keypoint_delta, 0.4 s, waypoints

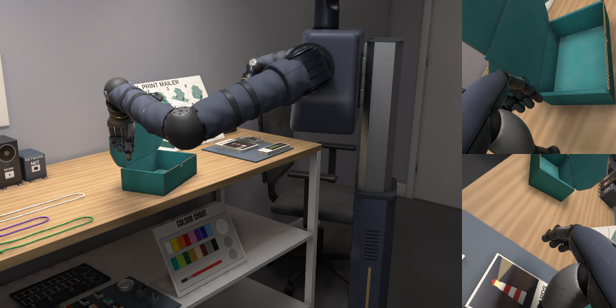R 39 429 1977, 0 100 -1, -66 0 -75, 96, tips 15 -19 119, 21 113 120, 4 113 122, -13 114 118, -28 111 98. L -299 405 1419, 0 100 0, 18 0 -98, 62, tips 15 -9 124, 21 -85 125, 4 -85 125, -12 -86 122, -28 -88 109. Base. Camera 1418, 0 28 96, 100 1 0

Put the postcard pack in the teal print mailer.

R461565531498499497504499504t500500500m500500500r500500500l500500500 L500500500501500496499500505t500500500i500500500m500500500r500500500l499498499
